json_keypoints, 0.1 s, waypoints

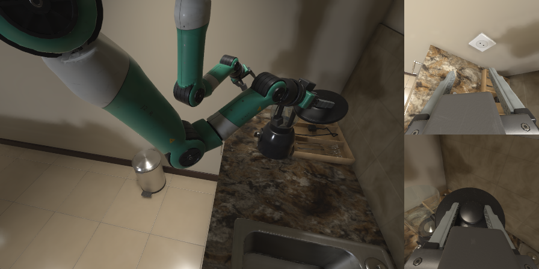R 380 235 604, 63 68 -38, 74 -68 0, 50. L 109 557 461, 23 75 -62, 71 31 64, 67. Base. Camera 238 -360 922, -28 68 -68, 93 37 -1
{"right": {"points": [304.4, 153.5, 650.2, 353.8, 258.7, 604.3, 405.4, 211.2, 604.6]}, "left": {"points": [81.2, 466.9, 535.7, 140.0, 570.1, 489.0, 78.1, 543.5, 433.6]}, "base": [0.0, 0.0, 0.000]}

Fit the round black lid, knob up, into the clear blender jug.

{"right": {"points": [288.1, 217.0, 665.2, 327.9, 321.7, 612.7, 376.6, 286.2, 613.4]}, "left": {"points": [81.3, 467.2, 536.1, 140.2, 570.2, 489.0, 77.9, 543.8, 434.0]}, "base": [0.1, 0.4, 0.000]}
